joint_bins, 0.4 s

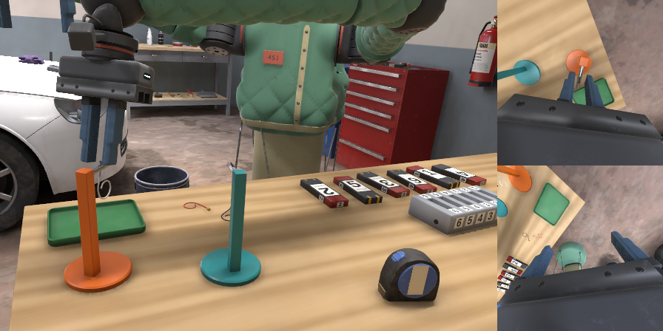R joints 115 52 -101 94 -75 98 -138, 807 -352 325, 0 0 -100, 0 -100 0, 110. L joints 100 6 -101 64 -89 77 -123, 974 -142 171, 25 -1 -97, -3 -100 0, 20. Torso joints 621. Camera 1415 145 340, -93 -18 -33, -22 97 6

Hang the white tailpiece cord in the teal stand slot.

128 128 128 128 128 128 128 255 128 128 128 129 127 127 129 39 128
